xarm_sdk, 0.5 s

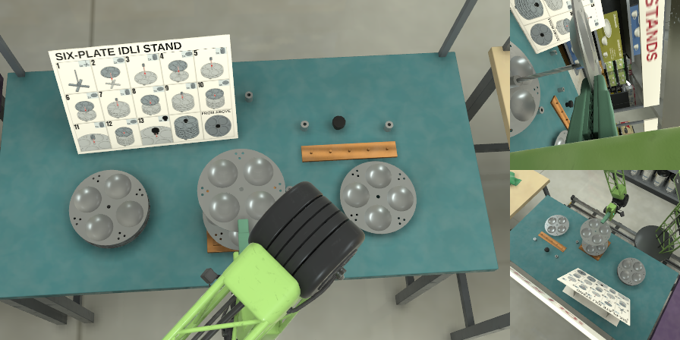R 723 257 217, 57 82 0, 0 0 100, 2. Base. Camera 502 -48 1497, 23 27 -93, 79 -62 1
arm.set_servo_cartesian([722.8, 257.2, 217.2, 90.1, -0.1, 145.3])
arm.set_gripper_position(13)
base.move(0.0, 0.0, 0.0)

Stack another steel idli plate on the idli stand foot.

arm.set_servo_cartesian([721.0, 257.7, 192.5, 89.6, -0.1, 144.8])
arm.set_gripper_position(2)
base.move(0.1, -0.1, 0.0)
